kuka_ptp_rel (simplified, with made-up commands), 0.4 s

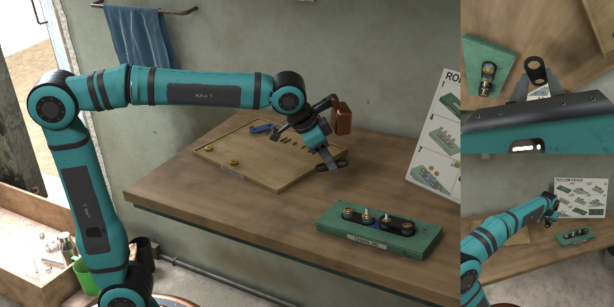R joints 40 -8 109 5 57 -9, 528 -364 971, 34 -18 -92, 54 84 3, 35. Camera -495 -1451 1809, 49 74 -46, 78 -61 -14

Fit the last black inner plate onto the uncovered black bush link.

PTP_REL {A1 4.05, A2 3.12, A3 -2.84, A4 -7.98, A5 1.73, A6 20.99}
GRIP(25.3)
